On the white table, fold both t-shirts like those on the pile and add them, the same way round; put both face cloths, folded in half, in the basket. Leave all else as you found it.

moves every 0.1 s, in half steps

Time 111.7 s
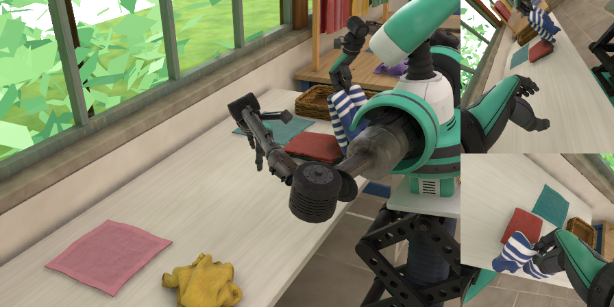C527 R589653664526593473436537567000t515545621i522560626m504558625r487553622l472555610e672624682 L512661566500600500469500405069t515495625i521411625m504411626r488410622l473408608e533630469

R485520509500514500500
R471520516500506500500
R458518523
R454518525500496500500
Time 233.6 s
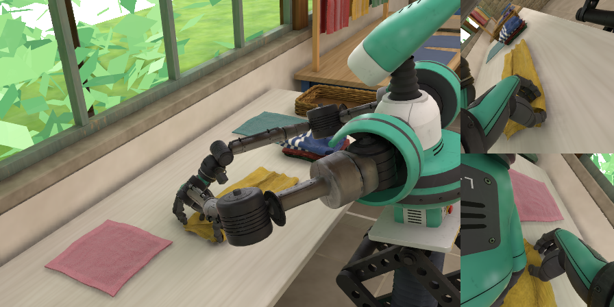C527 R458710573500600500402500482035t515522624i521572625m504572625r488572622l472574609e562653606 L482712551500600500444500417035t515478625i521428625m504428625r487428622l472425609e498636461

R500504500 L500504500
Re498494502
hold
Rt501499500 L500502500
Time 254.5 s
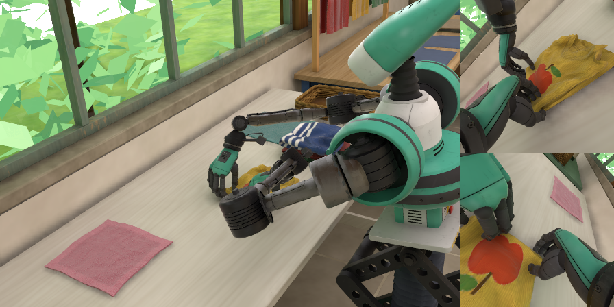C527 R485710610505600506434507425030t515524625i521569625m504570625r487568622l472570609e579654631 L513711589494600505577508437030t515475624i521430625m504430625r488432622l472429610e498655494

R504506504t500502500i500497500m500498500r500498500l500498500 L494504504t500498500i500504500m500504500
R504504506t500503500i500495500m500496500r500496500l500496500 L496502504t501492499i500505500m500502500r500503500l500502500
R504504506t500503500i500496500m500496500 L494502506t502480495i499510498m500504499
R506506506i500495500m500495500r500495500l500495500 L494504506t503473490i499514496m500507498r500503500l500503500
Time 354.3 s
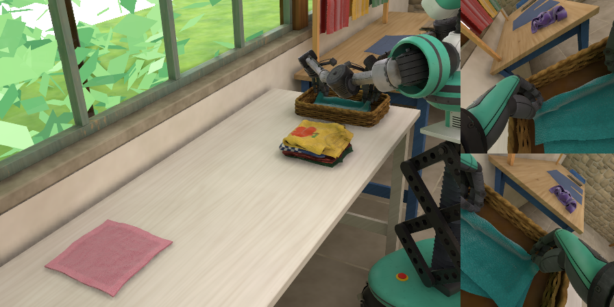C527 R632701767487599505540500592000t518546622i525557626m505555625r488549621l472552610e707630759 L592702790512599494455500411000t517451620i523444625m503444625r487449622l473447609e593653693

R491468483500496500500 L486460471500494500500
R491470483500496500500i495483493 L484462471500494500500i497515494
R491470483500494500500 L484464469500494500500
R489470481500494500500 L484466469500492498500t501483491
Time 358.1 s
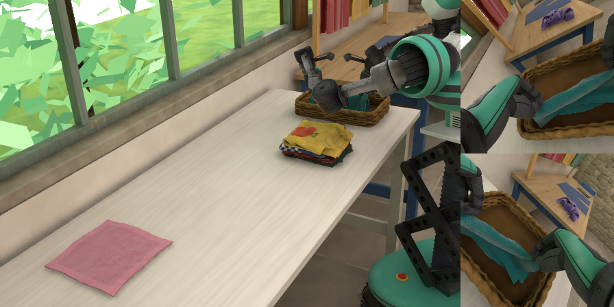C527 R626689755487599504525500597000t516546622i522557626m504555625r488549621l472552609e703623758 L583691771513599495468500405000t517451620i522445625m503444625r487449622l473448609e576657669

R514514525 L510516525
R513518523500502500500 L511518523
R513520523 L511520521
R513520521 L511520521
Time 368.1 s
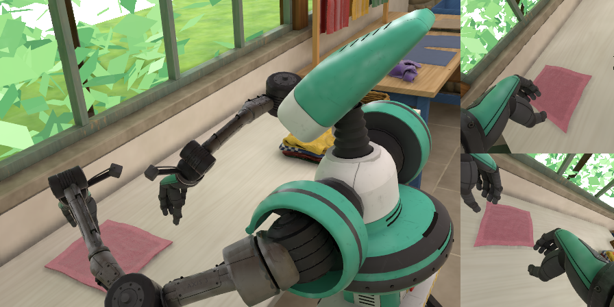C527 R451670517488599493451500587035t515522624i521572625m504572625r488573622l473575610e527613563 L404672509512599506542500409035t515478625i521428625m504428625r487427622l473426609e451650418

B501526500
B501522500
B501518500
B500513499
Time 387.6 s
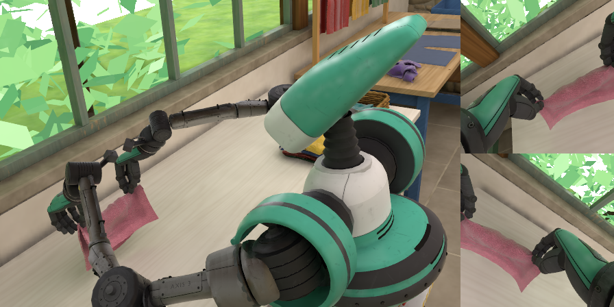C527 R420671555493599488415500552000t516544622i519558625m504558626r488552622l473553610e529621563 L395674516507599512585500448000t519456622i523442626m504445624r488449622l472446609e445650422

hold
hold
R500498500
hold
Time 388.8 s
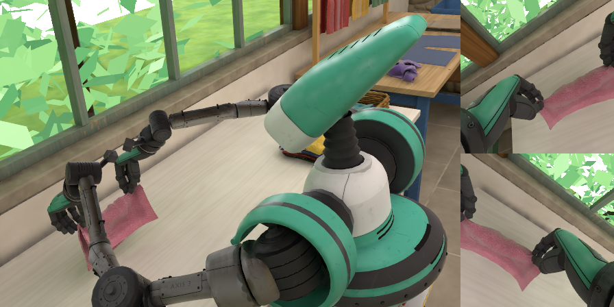C527 R419671555493599488415500552000t516544622i519558625m504558626r488552622l473553610e529621562 L395674516507599512585500448000t519456622i523442626m504445624r488449622l472446609e445650422

hold
hold
hold
B500499500
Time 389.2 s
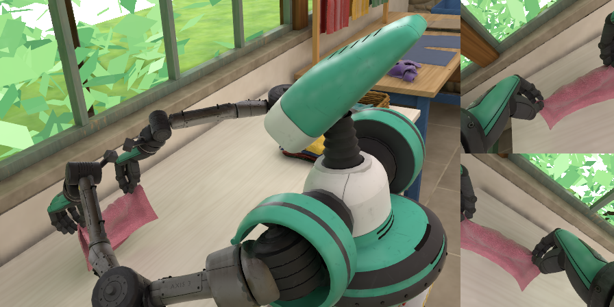C527 R419671555493599488415500552000t516544622i519558625m504558626r488552622l473553610e529621562 L395674516507599512585500448000t519456622i523442626m504445624r488449622l472446609e445650422

B500495500
B500490499
B500485499
B500481499
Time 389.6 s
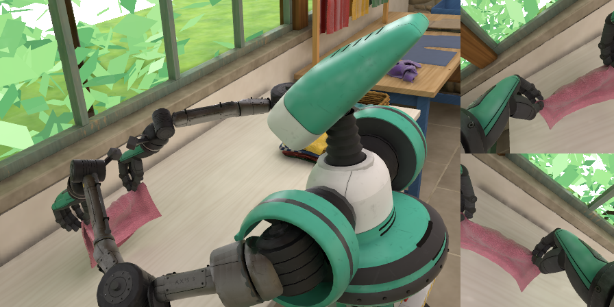C527 R422671559493599488415500552000t516544622i519558625m504558626r488552622l473553610e531621565 L398674520507599512585500448000t519456622i523442626m504445624r488449622l472446609e447650425

B500476499
B500471498
B500466498
B500462498
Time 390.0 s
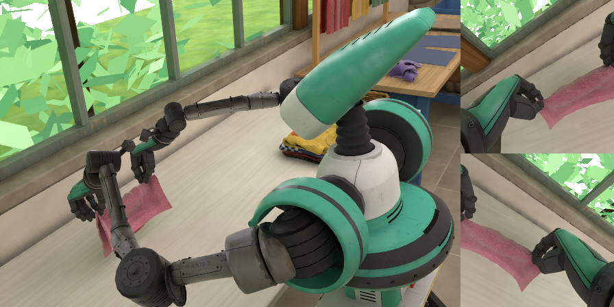C527 R429671570493599488415500553000t516544622i519558625m504558626r488552622l473553610e538621575 L405674531508599512585500447000t519456622i523442626m504445624r488449622l472446609e453650435

B500457498
B500453497
B499450497
B499447497
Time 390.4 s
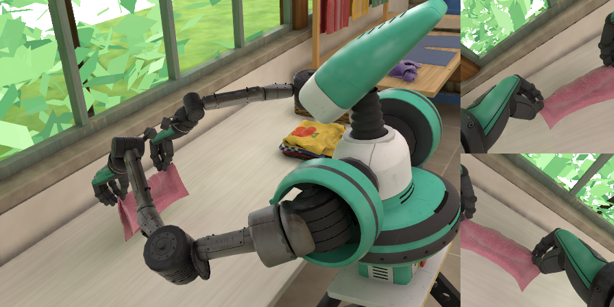C527 R441671587493599488415500553000t516544622i519558625m504558626r488552622l473553610e549621591 L416674548508599511585500447000t519456622i523442626m504445624r488449622l472446609e463650451

B500443497
B500440497
B500437497
B499434496
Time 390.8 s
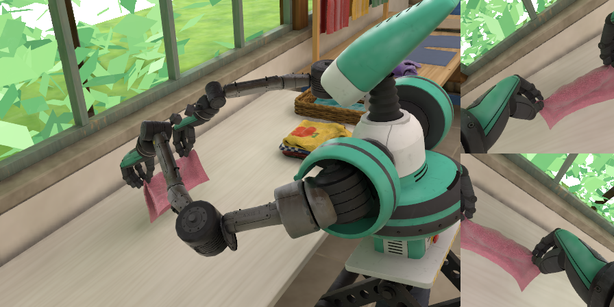C527 R456671609492599488416500554000t516544622i519558625m504558626r488552622l473553610e564621611 L431674570508599511584500446000t519456622i523442626m504446624r488449622l472446609e476650472

B500432496
B499430496
B500429496
B499427496
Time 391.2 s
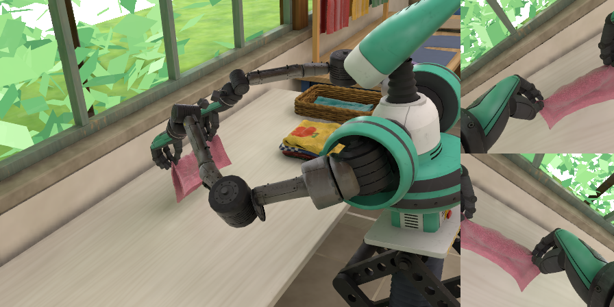C527 R474671634492599488416500555000t516544622i519558625m504558626r488552622l473553610e581621634 L448674595508599511583500445000t519456622i523442626m504446624r488449622l472446609e493650497

B500426496
B500425496
B500426496
B499426496
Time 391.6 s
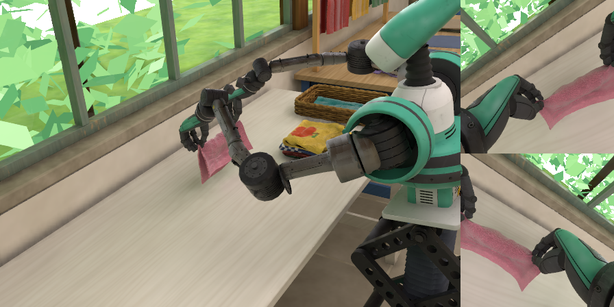C527 R493671661492599488417500556000t516544622i519558625m504558626r488552622l473553610e600621659 L467674622508599511583500444000t519456622i523442626m504446624r488449622l472446609e510650523

B499426496
B500426496
B500427496
B500429496
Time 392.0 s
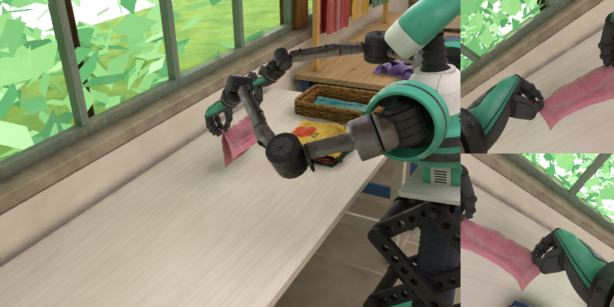C527 R512671686492599488418500557000t516544622i519558625m504558626r488552622l473553610e619621684 L486674648508599511582500443000t519456622i523442626m504446624r488449622l472446609e527650548

B499431496
B499433496
B499435496
B500438497
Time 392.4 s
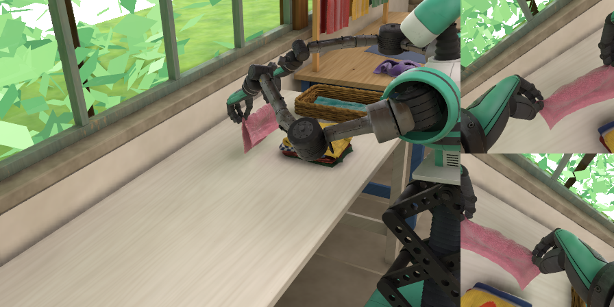C527 R528671707492599488418500558000t516544622i519558625m504558626r488552622l473553610e637621706 L501674669508599511582500442000t519456622i523442626m504446624r488449622l472446609e544650572

B500440497
B500443497
B500447497
B500451497
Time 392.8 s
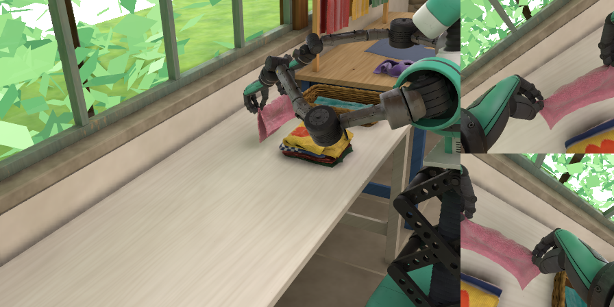C527 R545671729492599488419500558000t516544622i519558625m504558626r488552622l473553610e652621725 L517674691508599511581500442000t519456622i523442626m504446624r488449622l472446609e558650591

B500455497
B499459498
B500463498
Ll500501500 B500467498
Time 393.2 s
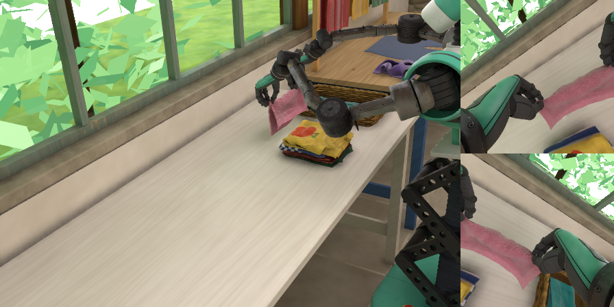C527 R556671742492599489419500559000t516544622i519558625m504558626r488552622l473553610e664621739 L528674705508599511581500441000t519456622i523442626m504446624r488449622l472446609e569650606

Rm501490495 B500472498
B500477499
B500482499
B500487499
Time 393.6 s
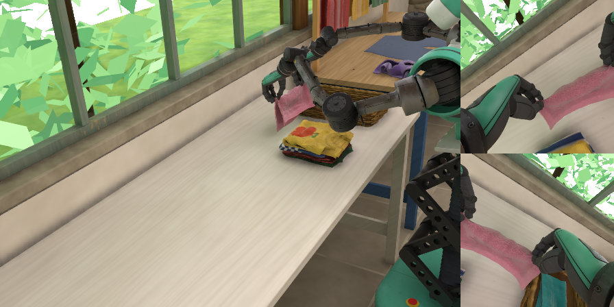C527 R561671750491599488419500559000t516544622i519558625m504558626r488552622l473553610e670621747 L534674713508599511580500441000t519456622i523442626m504446624r488449622l472447609e574650614

B500492500
hold
hold
hold
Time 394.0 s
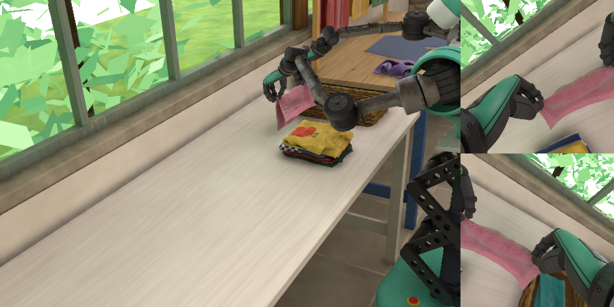C527 R562671751492599489419500559000t516544622i519558625m504558626r488552622l473553610e672621748 L535674713508599511581500441000t519456622i523442626m504446624r488449622l472447609e576650616

hold
hold
hold
hold
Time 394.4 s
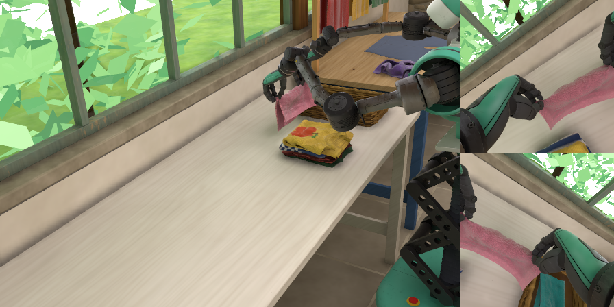C527 R562671751492599489419500559000t516544622i519558625m504558626r488552622l473553610e672621748 L535674714508599511581500441000t519456622i523442626m504446624r488449622l472447609e576650616

hold
hold
R506496498500506500500 L500494504500506500500
R514492495502512500500 L498490508500512500500
R523486491502518500500 L495486514502520500500
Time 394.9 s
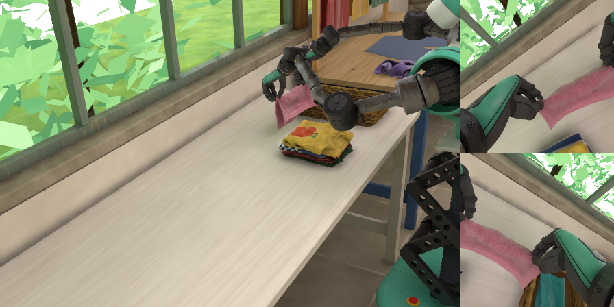C527 R563671750491599489422500562000t516544622i519558625m504558626r488552622l473553610e672621749 L534673714509599510578500438000t519456622i523442626m504446624r488449622l472447609e576649616

R529484490500522500500 L495484518502524500500i497518493
R531484488500522500500 L497484520500526500500
R533486488500524500500 L501484522500528500500
R531486486500524500500 L503486522500528502500
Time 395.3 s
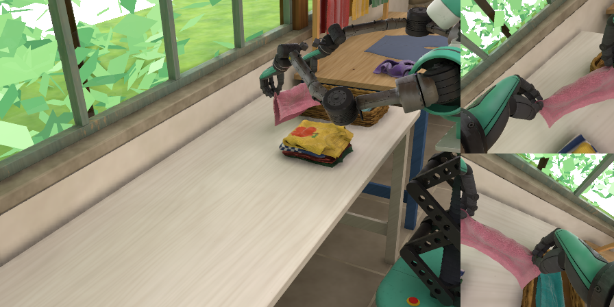C527 R569668748489599491432499574000t515544622i519558625m504559626r488552622l473553610e676618750 L534670718511599509566500425000t518455622i520441626m504446624r488449622l472447609e576647621

R531488484500524498500 L505488522500526502500m501505498
R531492482500524498500 L505490522500526500500r500501500
R531492482500524498500e506484500 L506494524500528500500
R531494482500524500500e506484500 L506496524502528500500
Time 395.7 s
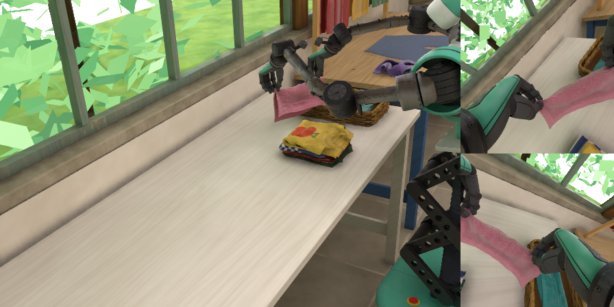C527 R575666745488599493446500584000t515544622i519558625m504559626r488552622l473553610e677615751 L535668723512599507550500413000t518455622i520441626m504447624r488449622l472447609e577644626

R531498482500524500500 L510498525502526500500
R531500480500524500500 L512498525500526500500
R531500478500524498500 L517498523500526502500m500505498
R531498478500524498500t504522489 L519498523500526502500
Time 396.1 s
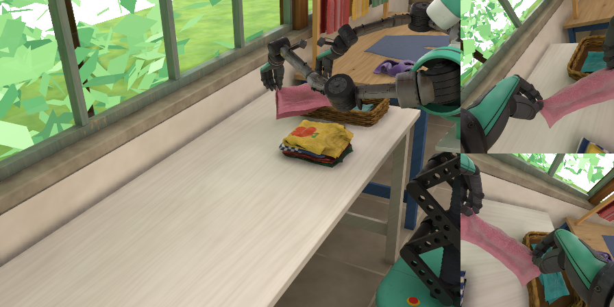C527 R582666741487599495462499592000t515544622i519558625m504559626r488552622l473553610e678614751 L537668728513599504533500405000t518455622i520441626m504447624r488450622l472447609e579641633

R531498478500524498500 L523498523500526500500
R533498478500524500500 L524498526500528500500
R533500478500524500500 L526500526500528500500
R533500478500524500500m500489495e496490496 L529498524500526500500
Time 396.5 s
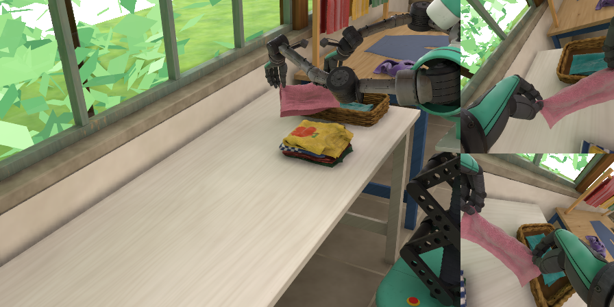C527 R588666737486599498478499598000t514544622i519558625m504559626r488552622l473553610e678613751 L542668733514599502514500401000t518455622i520441626m504447624r488450622l472447609e583636640

R532500476500522498500 L531498522500526500500
R525498480500518498500 L527500518500522500500
R517498485500514500500 L519498513500516500500t501478489
R510500493 L510500507
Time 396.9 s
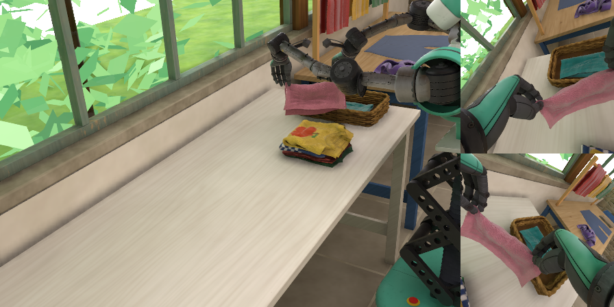C527 R593666733486599499491499600000t514544622i519558625m504559626r488552622l473553610e677612750 L547668736514599500498500400000t518455622i520441626m504447624r488450622l472447609e587632647

R504500498
Li500519492
hold
hold
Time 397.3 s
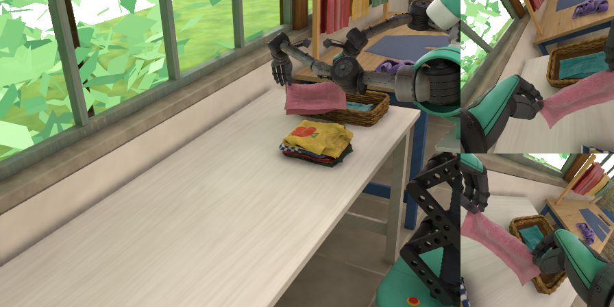C527 R594666732486599500492499600000t514544622i519558625m503559626r488552622l473553610e677612750 L548668737514599500497500400000t519455622i521441626m504447624r488450622l472447609e587632647

hold
L500498500
L500496500
hold
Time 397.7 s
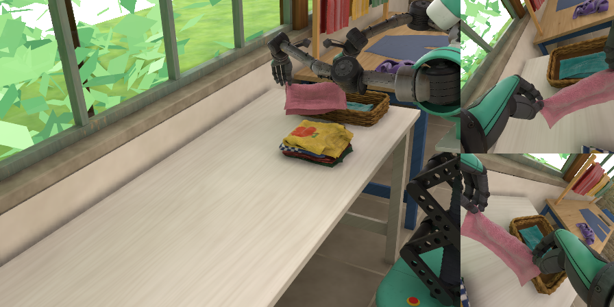C527 R594666732486599499492499600000t514544622i519558625m503559626r488552622l473553610e677612750 L548668737514599500497500400000t519455622i521441626m504447624r488450622l472447609e587631647

hold
hold
hold
R498500498 L498500496
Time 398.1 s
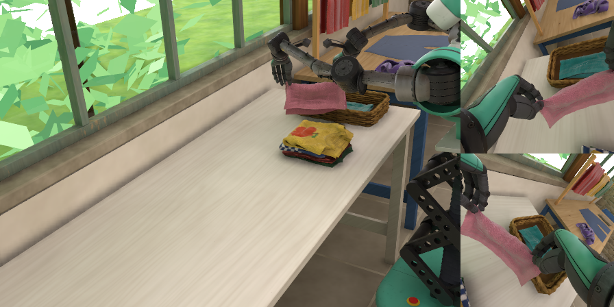C527 R594666732486599499492499600000t514544622i519558625m503559626r488552622l473553610e677612750 L548668737514599500497500400000t519455622i521441626m504447624r488450622l472447609e587631647

R496500494 L497500492 B500499498
R495498490 L493500488500498500500 B501499496
R493498488498498500500 L493498484 B501498493
R489500483498496500500 L489498477500496500500 B502498491
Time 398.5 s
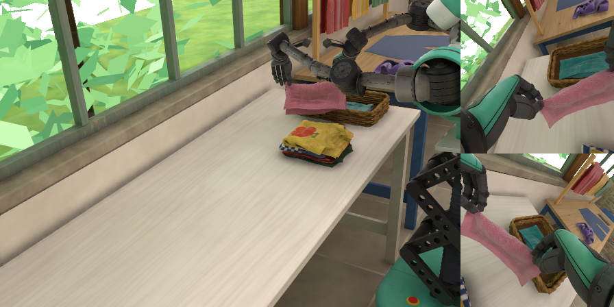C527 R594666732486599499493500600000t514544622i519558625m503559626r488552622l473553610e676612749 L548668737514599500497500400000t519455622i521441626m504447624r488450622l472447609e586633646

R487500479500494500500 L486500471500496500500 B502498489
R486498475500494500500 L484498467500494500500 B502498488
R482498473500494500500 L482500463500494500500 B502497486
R480498469500494500500 L479500457500494500500 B503496484
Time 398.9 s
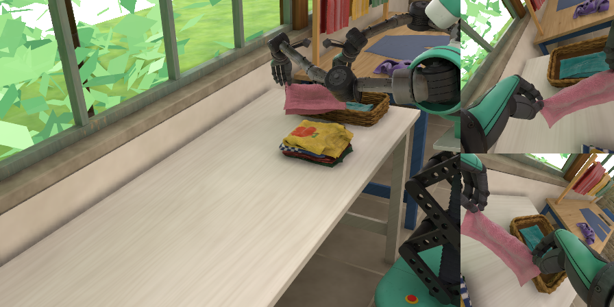C527 R594666732486599499492500600000t514544622i519558625m503559626r488552622l473553610e677612749 L547668736514599500498500400000t519455622i521441626m504447624r488450622l472447609e581638644

R478498467500494500500 L479500455500494500500e477514454 B503496482
R476500464500492500500 L475500452500492500500 B503496481
R474500460500492500500 L473500446500492500500 B504496480
R473500456500490500500e471496478 L472500442500492498500 B504495479
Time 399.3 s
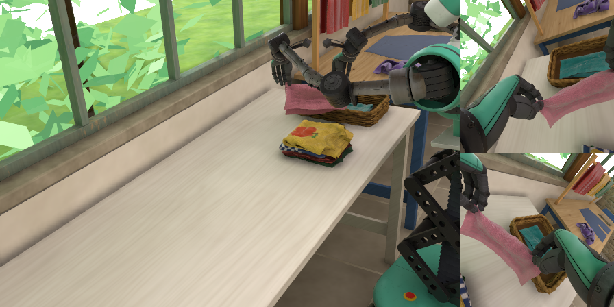C527 R594666732487599499492500600000t514544622i519558625m503559626r488552622l473553610e677612748 L547668736513599500498500400000t519455622i521441626m504447624r488450622l472447609e577642642

R471500456500490500500e469494476 L470498440498492498500 B504495477
R471500456500490502500 L470500440498490500500 B504495476
R471500454500490502500 L470498436500490500500 B505495476
R469498452500490500500 L468500434500490500500 B504494475
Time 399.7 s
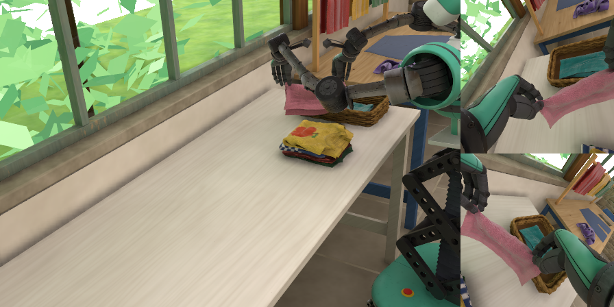C527 R594666732486599499492500600000t514544622i519558625m503559626r488552622l473553610e678612747 L547668736514599500498500400000t519455622i521441626m504447624r488450622l472447609e573646641

R467498450500490500500 L466500434500490500500 B504494475
R469498450500490500500 L468500434500490500500 B504495474
R469498450500490502500e470494472 L468498432500490500500 B505495475
R467500450500490500500 L468500434498490498500 B505494474
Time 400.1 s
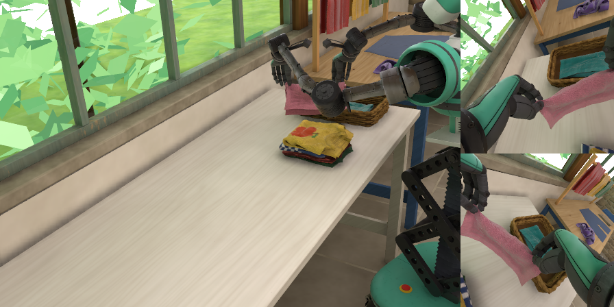C527 R593666732486599499492500600000t514544622i519558625m503559626r488552622l473553610e678612745 L547668736514599500498501400000t519455622i521441626m504447624r488450622l472447609e570649640

R467498452500490500500 L466500434498490498500 B505494475
R471500452500490500500 L468500438500490500500 B504495475
R473498454500490502500 L470498438500490500500 B504495476
R471498452500490502500 L472498438500492500500 B504495476
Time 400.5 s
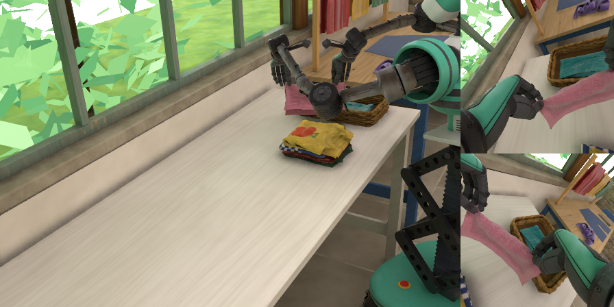C527 R593666732486599499492500600000t514544622i519558625m503559626r488552622l473553610e679613743 L547668736514599500498500400000t519455622i521441626m504447624r488450622l472447609e568650640

R473498456500490500500 L472498440500492500500 B504495478
R474500460500492500500 L473500446498492500500 B504495479
R474500462500492500500 L473500448498492500500e493490449 B504495480
R476498464500492500500 L477500452500492500500 B503496481
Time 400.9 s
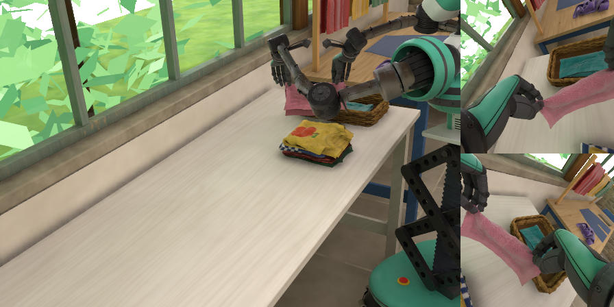C527 R593666732486599499492500600000t514544622i519558625m503559626r488552622l473553610e680613741 L547668736514599500498500400000t519455622i521441626m504447624r488450622l472447609e566649639

R478498467500492500500 L479500457500494500500 B503497483
R482498469500494502500 L481498459500494498500 B503497484
R484500473500496502500e485496483 L482498463500494500500 B502497486
R485500479500496500500 L484500471 B502497488
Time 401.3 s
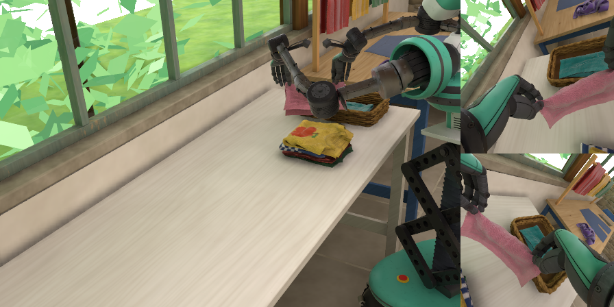C527 R593666732486599499492500600000t514544622i519558625m503559626r488552622l473553610e681614739 L547668736514599500498500400000t519455622i521441626m504447624r488450622l472447609e565648638

R489498481500496500500 L490500475498496500500 B502498490
R491498483500496500500 L491500479 B502498492
R493500490 L491500485 B501499494
R494500494 L495498490
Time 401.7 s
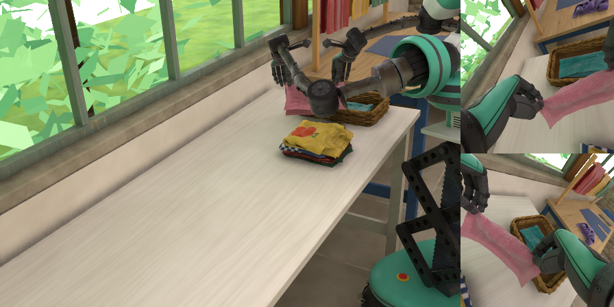C527 R593666732486599499492500600000t514544622i519558625m503559626r488552622l473553610e682613738 L547668736514599499498500400000t519455622i521441626m504447624r488450622l472447609e565647638

B500500498
L500500498500498500500
R502498498
hold
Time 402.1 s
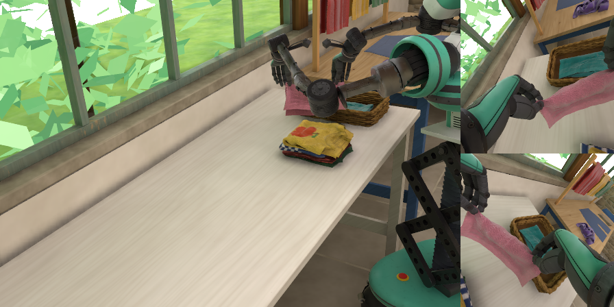C527 R593666732486599499492500600000t514544622i519558625m503559626r488552622l473553610e682613738 L547668736514599499498500400000t519455622i521441626m504447624r488450622l472447609e565646638

hold
hold
hold
hold
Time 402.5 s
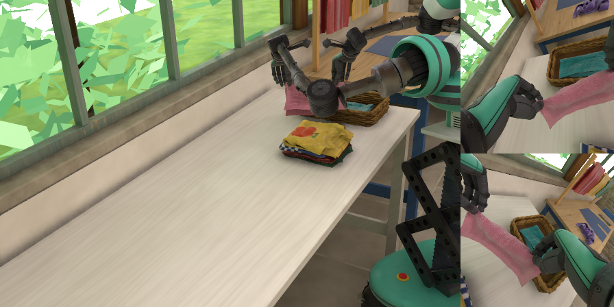C527 R593666732486599499492500600000t514544622i519558625m503559626r488552622l473553610e682613738 L547668736514599499498500400000t519455622i521441626m504447624r488450622l472447609e565646638

hold
hold
hold
hold
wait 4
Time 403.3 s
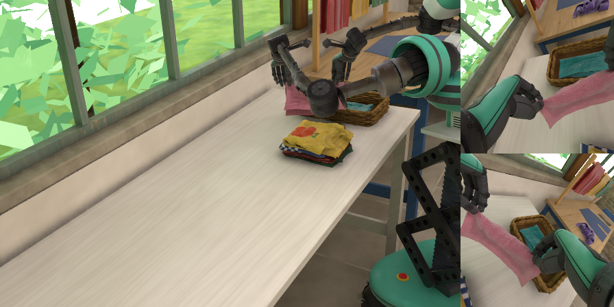C527 R593666732486599499492500600000t514544622i519558625m503559626r488552622l473553610e682613738 L547668736514599499498500400000t519455622i521441626m504447624r488450622l472447609e565646638

R506502494500502500500 L508502506500506500500
R511506487500506500500 L515506515502514500500
R519510483500508500500 L526512528502520500500
R523514485500510500500 L534514536500524502500
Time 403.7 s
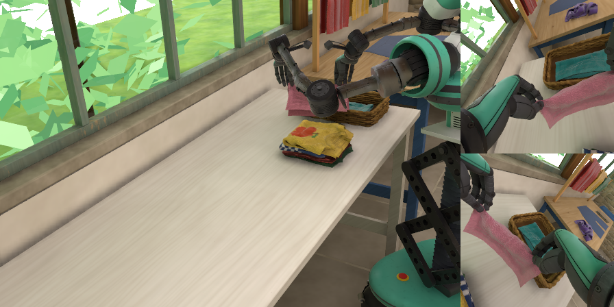C527 R595667729486599500495500600000t514544622i519558625m503559626r488552622l473553610e682614738 L550669739514599499490500400000t519455622i521441626m504447624r488450622l472447609e566648641

R527516492500514500500 L540514541500524502500
R528516498500516500500 L542514541500522500500
R530516504500516500500 L542516541500520500500t500478489
R531516512500518500500 L543516545500520500500
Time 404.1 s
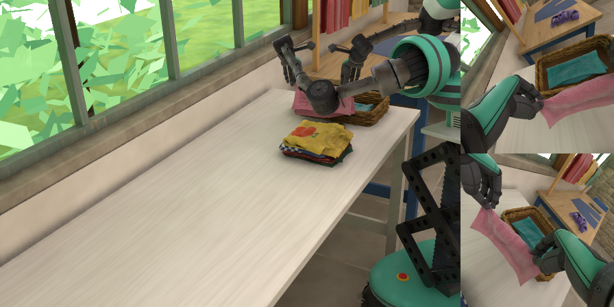C527 R602671729486599501507500600000t514544622i519558625m503559626r488552622l473553610e683615740 L559673748513599496473500404000t519455622i521441626m504447624r488450622l472447609e567651651

R535516522500518500500 L545514549500518500500
R536516530500514500500 L547514551500514500500
R536516538500510498500 L543514551502508500500
R534514540500508498500e532522530 L539514549502506500500
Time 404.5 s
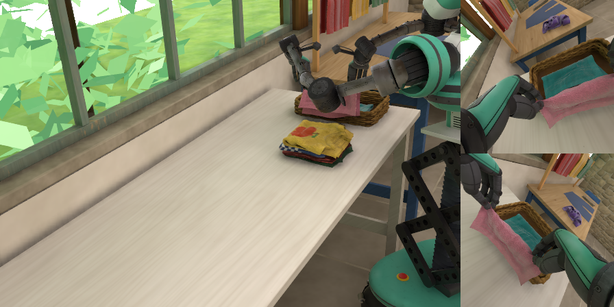C527 R609674736486599503516499599000t513544622i519558625m503559626r488552622l473553610e687617744 L568676758513599495464500407000t519455622i521441626m504447624r488450622l472447609e571653661

R533512542500508500500 L535514546t500478489
R531514544500508500500 L533514548
R531516546500510498500e529494520 L531514548
R529518544500512498500 L531514546500502500500m501505498l500501500
